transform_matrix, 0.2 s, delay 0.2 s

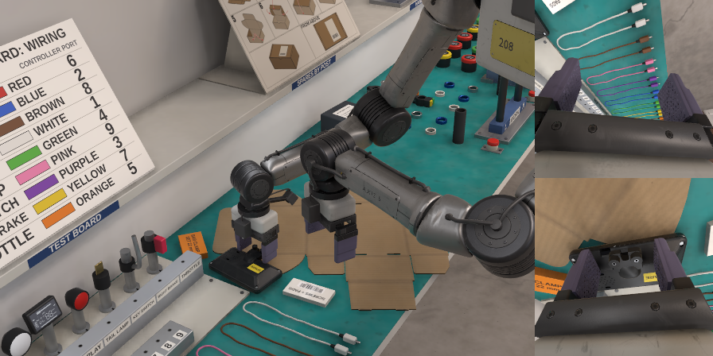R 465 -364 846, 0 0 -100, -37 93 0, 66. L 442 -78 1038, 0 0 -100, 0 100 0, 94. Base. Camera 989 878 1816, -35 -79 -51, -90 44 -5
right matrix: -0.931 -0.365 0.000 0.465 -0.365 0.931 0.003 -0.364 -0.001 0.003 -1.000 0.846; gripper: 0.066
left matrix: -1.000 -0.001 0.000 0.442 -0.001 1.000 0.001 -0.078 0.000 0.001 -1.000 1.038; gripper: 0.094
base: 0.000 0.000 0.000

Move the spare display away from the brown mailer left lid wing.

right matrix: -0.931 -0.366 0.001 0.465 -0.366 0.931 -0.003 -0.363 0.000 -0.003 -1.000 0.842; gripper: 0.026
left matrix: -1.000 -0.001 0.000 0.442 -0.001 1.000 0.000 -0.078 0.000 0.000 -1.000 1.038
